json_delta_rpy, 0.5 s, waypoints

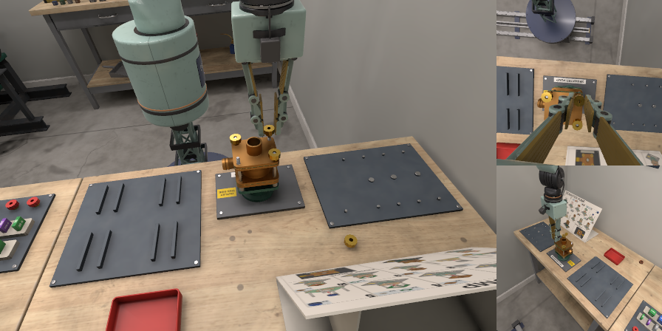R 317 -586 185, 0 0 -100, 100 -7 0, 24. Camera 234 -1087 563, 4 70 -71, 99 -12 -7

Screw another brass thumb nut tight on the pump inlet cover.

{"arm": {"position": {"x": 0.4, "y": -0.3, "z": -9.5}, "rotation": {"roll": -0.1, "pitch": 0.0, "yaw": 0.0}, "grip": 0.09}}
